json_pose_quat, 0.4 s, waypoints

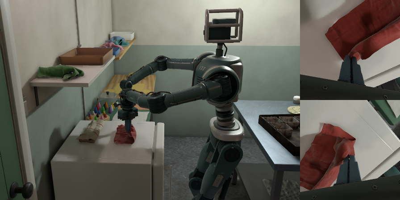R 527 -133 84, -13 0 -99, -58 -81 8, 1. L 520 61 84, 1 0 -100, -68 -73 0, 2. Base. Camera 291 1581 773, 6 -95 -32, -100 -7 0
{"right": {"position": [0.527, -0.133, 0.084], "rotation": [0.020, 0.950, -0.305, -0.063], "gripper": 0.001}, "left": {"position": [0.520, 0.061, 0.084], "rotation": [0.001, 0.930, -0.367, 0.005], "gripper": 0.002}, "base": [0.000, 0.000, 0.000]}

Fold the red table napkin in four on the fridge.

{"right": {"position": [0.554, -0.131, 0.069], "rotation": [0.021, 0.917, -0.395, -0.050], "gripper": 0.000}, "left": {"position": [0.545, 0.063, 0.069], "rotation": [-0.005, 0.963, -0.268, 0.031], "gripper": 0.000}}
